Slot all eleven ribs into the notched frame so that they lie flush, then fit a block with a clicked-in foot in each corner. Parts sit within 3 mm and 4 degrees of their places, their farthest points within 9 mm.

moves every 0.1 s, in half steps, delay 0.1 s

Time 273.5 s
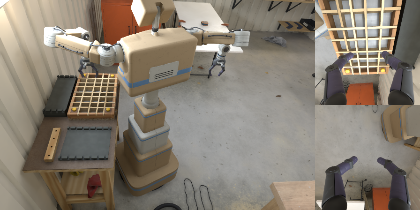C544 R629736589500600500400500490049t500467646i500533647e632638543 L397734554500600500400500492071t500544647i500457647e372642513

done
